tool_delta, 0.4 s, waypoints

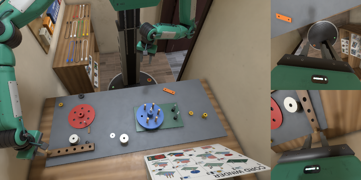R -440 742 153, 0 100 0, -1 0 -100, 30. L 67 670 669, 0 100 0, -94 0 34, 44. Base. Camera 851, 0 83 56, 100 0 0

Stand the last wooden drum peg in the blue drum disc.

R501501537 L500500500 B500500500
